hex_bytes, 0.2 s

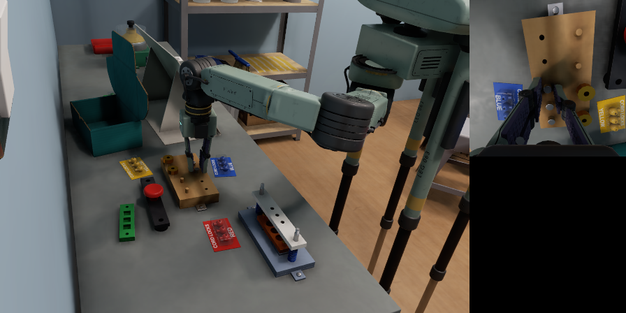R -60 557 883, 0 100 0, -96 0 -27, 20. Base. Camera 611, 4 51 86, 100 -7 0

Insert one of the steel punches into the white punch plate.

801801832800800800D5B800800800
